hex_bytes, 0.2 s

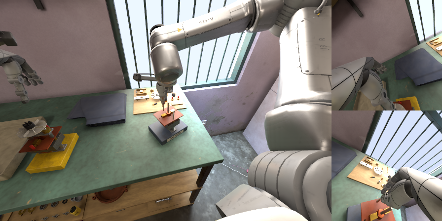R -11 324 450, -2 100 5, 6 -5 100, 3, tips 17 41 134, 26 59 136, 6 61 135, -11 47 60. L -445 221 364, 0 100 0, 46 0 -89, 104, tips 9 10 133, 25 -112 135, 6 -113 135, -11 -113 131. Base. Head -27 41. Camera 496, 0 65 76, 100 0 0

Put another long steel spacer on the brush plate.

7F47F88AC800800800FFF800800800800800800800800800800800800800800800800800800000800800800800800800800800800800800800800800800800800
